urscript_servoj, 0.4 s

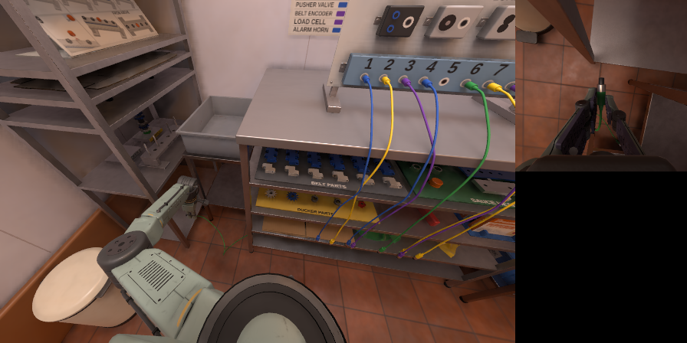R joints -79 73 106 70 -68 -71 -97, 650 433 336, -2 17 -98, 99 13 0, 13. Torso joints 402. Base. Head 10 45. Camera 236 14 1134, 70 12 -71, 17 -99 0
servoj([-1.3829, 1.2799, 1.8495, 1.2304, -1.1882, -1.2315, -1.6877])
rq_move(227)
set_torso([0.402])
set_base([0.000, 0.000, 0.0000])
set_head([0.1732, 0.7848])

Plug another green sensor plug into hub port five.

servoj([-1.3792, 1.2757, 1.8538, 1.2219, -1.1883, -1.2249, -1.6861])
rq_move(255)
set_torso([0.446])
set_base([0.000, 0.000, -0.0004])
set_head([0.1719, 0.7838])
